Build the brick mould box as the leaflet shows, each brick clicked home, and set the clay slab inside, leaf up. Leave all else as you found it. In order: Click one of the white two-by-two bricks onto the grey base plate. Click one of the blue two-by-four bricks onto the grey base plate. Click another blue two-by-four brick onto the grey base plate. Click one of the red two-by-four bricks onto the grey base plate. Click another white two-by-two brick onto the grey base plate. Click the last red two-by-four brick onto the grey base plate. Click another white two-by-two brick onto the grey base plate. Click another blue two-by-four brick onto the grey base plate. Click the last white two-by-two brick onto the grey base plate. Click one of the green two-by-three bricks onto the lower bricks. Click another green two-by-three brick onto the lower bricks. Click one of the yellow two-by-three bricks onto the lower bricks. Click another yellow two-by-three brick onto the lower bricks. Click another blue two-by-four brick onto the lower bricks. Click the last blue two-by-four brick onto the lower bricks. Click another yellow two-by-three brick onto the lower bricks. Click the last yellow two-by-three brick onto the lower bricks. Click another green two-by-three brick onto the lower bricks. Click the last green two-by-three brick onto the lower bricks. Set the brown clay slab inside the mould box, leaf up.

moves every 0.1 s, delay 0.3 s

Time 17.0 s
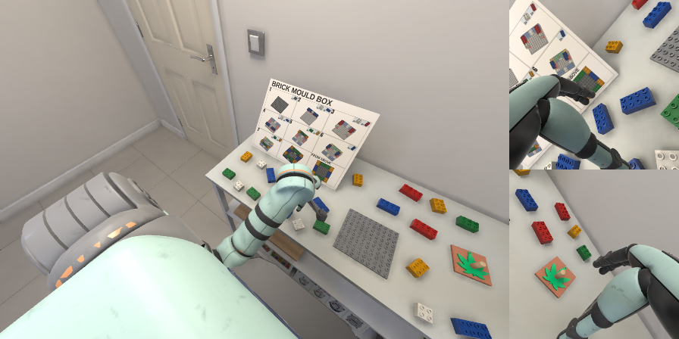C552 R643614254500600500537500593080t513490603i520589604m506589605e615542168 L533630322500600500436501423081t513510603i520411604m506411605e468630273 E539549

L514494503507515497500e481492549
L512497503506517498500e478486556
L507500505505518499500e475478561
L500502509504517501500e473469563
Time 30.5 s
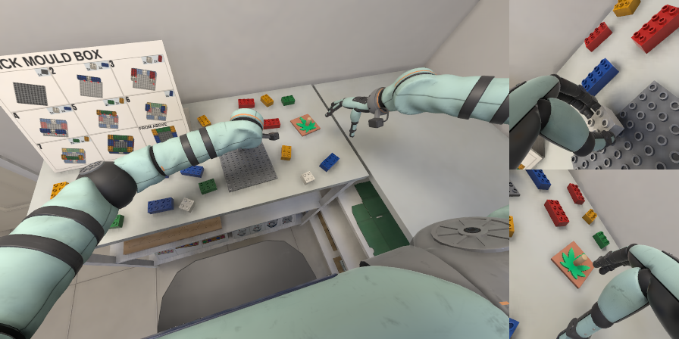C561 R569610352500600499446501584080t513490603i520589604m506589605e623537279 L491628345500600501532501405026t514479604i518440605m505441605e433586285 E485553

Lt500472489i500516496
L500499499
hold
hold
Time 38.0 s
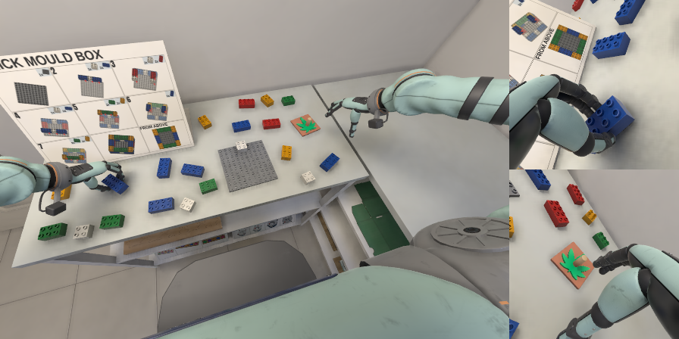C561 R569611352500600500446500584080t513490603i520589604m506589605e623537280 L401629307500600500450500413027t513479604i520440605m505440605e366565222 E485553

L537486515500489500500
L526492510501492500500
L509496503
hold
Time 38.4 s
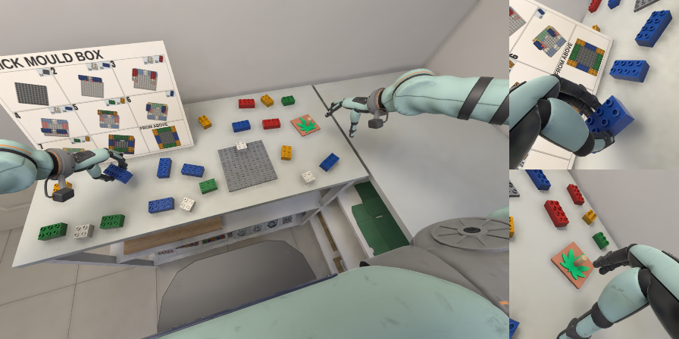C561 R569611353500600500446500584080t513490603i520589604m506589605e623537280 L408620311500600500461500408026t513478604i520440605m505440605e366562225 E485553

hold
hold
hold
L521499508500495499500
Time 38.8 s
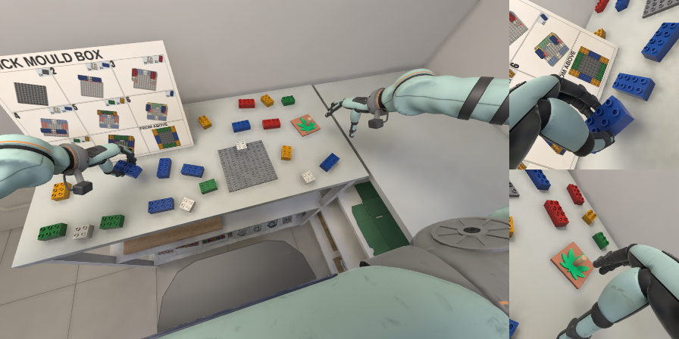C561 R569611352500600500446500584080t513490603i520589604m506589605e623537280 L414618313500600501467501405026t513478604i519440605m505440605e367564229 E485553

L541499516500489499500
L548498519500487499500
L549497519501486499500
L548498518501486499500
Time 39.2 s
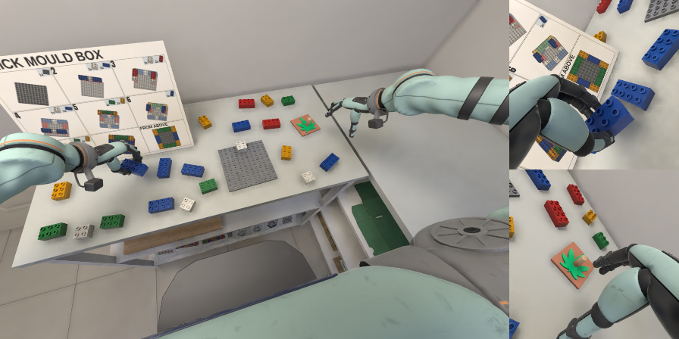C561 R569610353500600500446500584080t513490603i520589604m506589605e623537280 L421619316501600500473501404026t513478604i519440605m504440605e368567233 E485553

L548498517501487499500
L548498517501487499500
L548498518501487500500
L548498518501487500500
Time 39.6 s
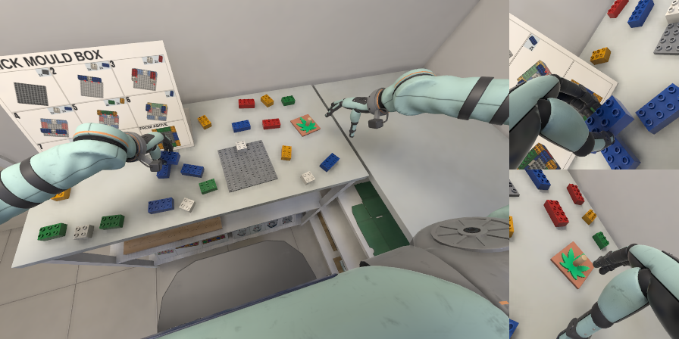C561 R569611352500600500446500584080t513490603i520589604m506589605e623537279 L442619325502600501493501400026t513478604i519440605m504440605e378578252 E485553

L547499518501487499500
L544500516501487499500
L538503514501488499500e545502523
L527511510500491500500
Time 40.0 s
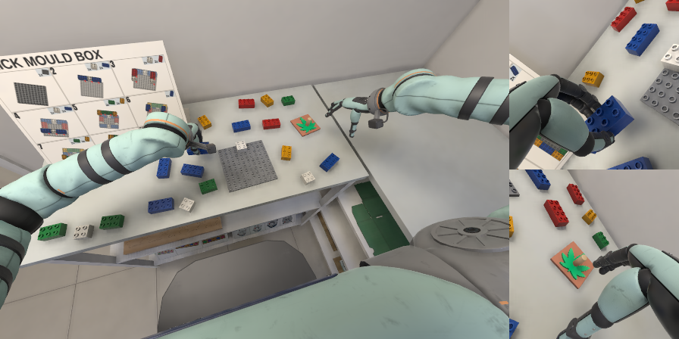C561 R569611352500600500446500584080t513490603i520589604m506589605e623537279 L463618333502600502514502401026t513478604i519440605m504440605e397585270 E485553

L515518506500494500500
L506520502501496499500
L501517499
L499510498
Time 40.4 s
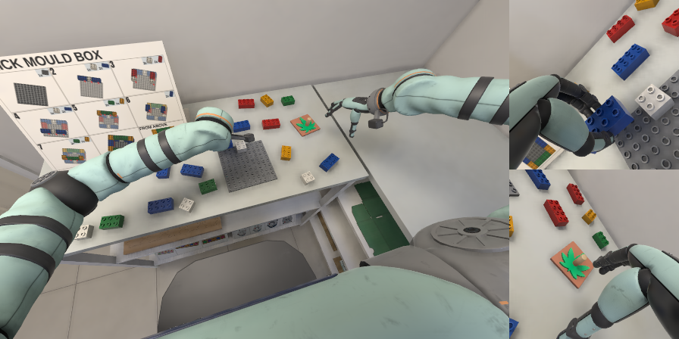C561 R569611352500600500446500584080t513490603i520589604m506589605e622537279 L478622339502600502529502404026t513478604i519440605m504440605e416587280 E485553

hold
L499499499
hold
hold
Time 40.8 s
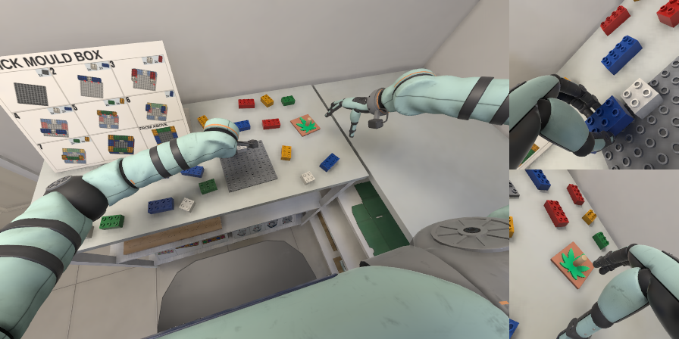C561 R569611352500600500446500584080t513490603i520589604m506589605e623537279 L479629340503600503532502405026t513478604i519440605m504440605e419590280 E485553

hold
Lt502472489
L498498498
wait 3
L503499500
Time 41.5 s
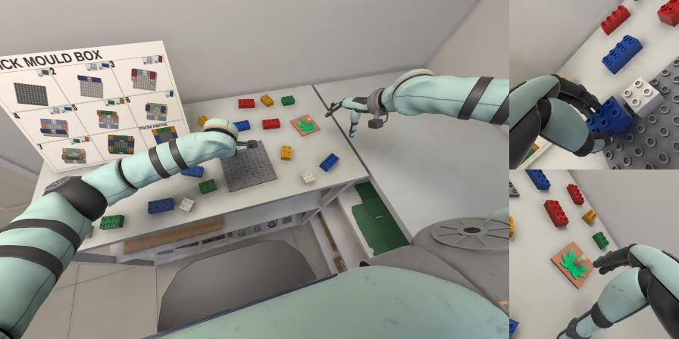C561 R569611352500600500446500584080t513490603i520589604m506589605e623537279 L479629340503600503532502405026t512478604i519440605m504440605e419590279 E485553

L506500501499500500500
L504500501
L501500500
L500500499
L499501498
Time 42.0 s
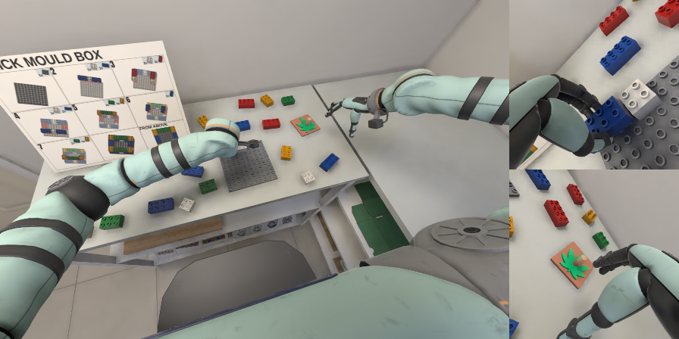C561 R569611352500600500446500584080t513490603i520589604m506589605e623537279 L480629340503600502532501405026t512478604i519440605m504440605e420590280 E485553

L499501498
L499501499
L500504499
L499507499
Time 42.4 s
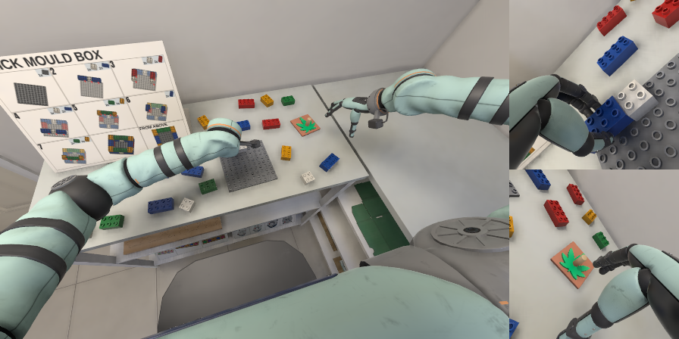C561 R569611352500600500446500584080t513490603i520589604m506589605e623537279 L480630340503600502532501405026t512478604i519440605m504440605e421590280 E485553

L499510499
L499514499
L499513499
hold
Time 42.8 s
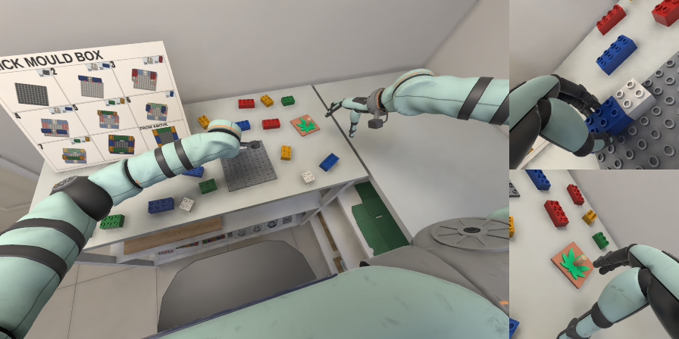C561 R569611353500600500446500584080t513490603i520589604m506589605e623537280 L480631341503600503532502405026t512478604i519440605m504440604e421591280 E485553

hold
R498496493500498500500t500505501i500492501m500494500 L499503499t502485496i500508499m500507499
R497493484500496500500t500511501i500486501m500489500 L499499499t499500500i500501500m500501500
R496494474500495500500t500511501i500486501m500488500 L499498498t500501500i500499500m500499500
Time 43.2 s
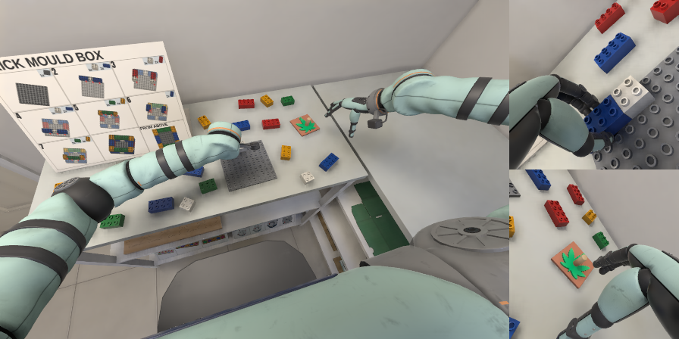C561 R569611353500600500446500584080t513490603i520589604m506589605e622538281 L480632342503600503532502405026t512478604i519440605m504440604e421591281 E485553

R496498466500494500500t500513500i500489500m500488500 L499498498t500501500i500498500m500498500
R496507464500493500500t500506500i500496500m500495500 L500496498t500501500i500498500m500498500
R496516467500493500500t500505500i500497500m500495500 L500493498t500502500i500497500m500497500e500495503
R496523477499494500500t500504500m500498500 L500486499t500510500i500491500m500491500e499492505
